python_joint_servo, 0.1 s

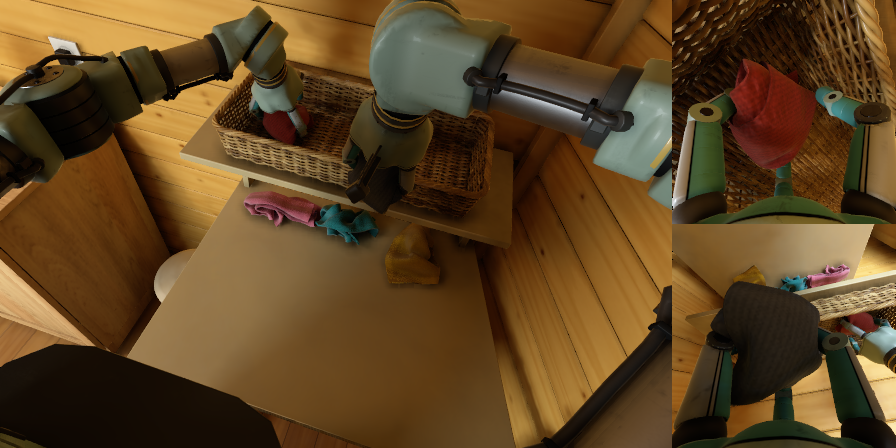R joints 120 37 -106 112 117 -86 49, 530 -141 491, 38 8 -92, 58 75 30, 16, tips 0 -21 146, 13 7 147, -12 6 147. L joints 85 9 -80 49 -143 85 9, 755 86 360, 47 0 -88, 87 -14 47, 73, tips 0 48 148, 37 -21 148, -37 -22 148. Torso joints 499. Base. Camera 118 -174 874, 60 13 -79, 29 -95 7
right.servo_j([2.090, 0.638, -1.856, 1.947, 2.046, -1.498, 0.862])
right.gripper.move(0.016)
right.move_thumb(0.000, -0.021, 0.146)
right.move_index(0.013, 0.007, 0.147)
right.move_middle(-0.012, 0.006, 0.147)
left.servo_j([1.486, 0.151, -1.397, 0.859, -2.499, 1.491, 0.163])
left.gripper.move(0.073)
left.move_thumb(0.000, 0.048, 0.148)
left.move_index(0.037, -0.021, 0.148)
left.move_middle(-0.037, -0.022, 0.148)
torso.move(0.499)
base.move(0.000, 0.000, 0.000)

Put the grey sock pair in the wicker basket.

right.gripper.move(0.013)
right.move_index(0.010, 0.006, 0.146)
right.move_middle(-0.010, 0.006, 0.146)
left.servo_j([1.486, 0.150, -1.396, 0.857, -2.499, 1.492, 0.162])
left.gripper.move(0.098)
left.move_thumb(0.000, 0.057, 0.146)
left.move_index(0.049, -0.029, 0.147)
left.move_middle(-0.049, -0.028, 0.146)
